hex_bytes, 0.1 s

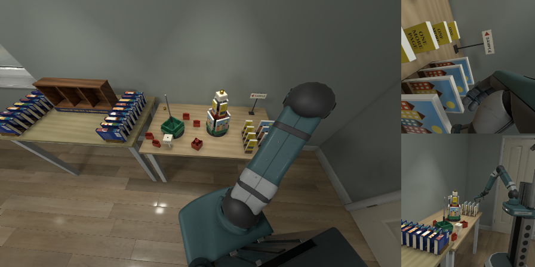R 487 678 536, 57 82 3, 5 -7 100, 35, tips 15 22 124, 21 73 126, 4 73 125. Base. Head -19 50. Camera 873, 0 77 64, 100 0 0

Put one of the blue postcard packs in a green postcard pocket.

800800800800800800B328008008008007F17FE8007F47FE800800800800800
